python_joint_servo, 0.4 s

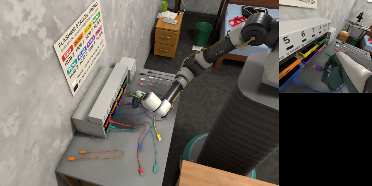R joints -4 37 83 -2 -102 157, 267 -606 854, 20 -39 -90, -89 -45 0, 0, tips 17 37 107, 20 51 108, 7 45 62, -10 43 55, -22 42 50. Torso joints 437. Base. Camera 843 -213 1768, -56 -34 -76, -52 86 0
arm.servo_j([-0.073, 0.638, 1.447, -0.031, -1.777, 2.737])
arm.gripper.move(0.000)
arm.move_thumb(0.017, 0.037, 0.107)
arm.move_index(0.020, 0.051, 0.108)
arm.move_middle(0.007, 0.045, 0.062)
arm.move_ring(-0.010, 0.043, 0.055)
arm.move_little(-0.022, 0.042, 0.050)
torso.move(0.437)
base.move(0.000, 0.000, 0.000)

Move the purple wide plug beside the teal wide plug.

arm.servo_j([-0.117, 0.607, 1.536, -0.100, -1.737, 2.643])
arm.move_thumb(0.019, 0.048, 0.100)
arm.move_index(0.021, 0.041, 0.101)
arm.move_middle(0.007, 0.045, 0.063)
arm.move_ring(-0.011, 0.043, 0.055)
arm.move_little(-0.022, 0.042, 0.051)
